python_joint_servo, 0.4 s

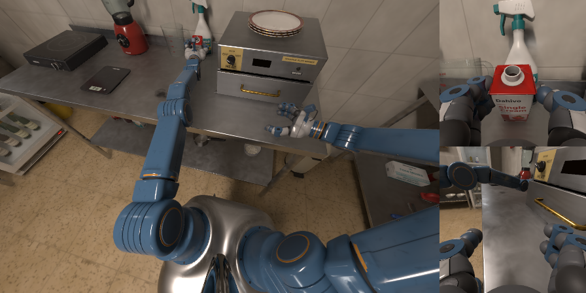R joints 39 25 26 122 69 53 -53, 457 -98 88, 33 92 -21, 94 -34 0, 85, tips 0 -55 116, 15 53 117, -15 53 117. L joints 10 77 -9 24 -4 -21 83, 869 352 103, 97 20 10, 21 -98 -1, 48, tips 0 37 116, 16 -34 117, -15 -34 117. Torso joints 75. Camera 47 17 495, 51 13 -85, 25 -97 0
right.servo_j([0.682, 0.429, 0.458, 2.124, 1.200, 0.924, -0.931])
right.gripper.move(0.085)
right.move_thumb(0.000, -0.055, 0.116)
right.move_index(0.015, 0.053, 0.117)
right.move_middle(-0.015, 0.053, 0.117)
left.servo_j([0.178, 1.346, -0.161, 0.411, -0.078, -0.359, 1.455])
left.gripper.move(0.048)
left.move_thumb(0.000, 0.037, 0.116)
left.move_index(0.016, -0.034, 0.117)
left.move_middle(-0.015, -0.034, 0.117)
torso.move(0.075)

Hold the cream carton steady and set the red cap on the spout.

right.gripper.move(0.086)
right.move_thumb(0.000, -0.056, 0.116)
right.move_middle(-0.015, 0.054, 0.117)
left.servo_j([0.173, 1.303, -0.162, 0.508, -0.073, -0.414, 1.448])
left.gripper.move(0.033)
left.move_thumb(0.000, 0.027, 0.113)
left.move_index(0.016, -0.026, 0.116)
left.move_middle(-0.014, -0.025, 0.116)
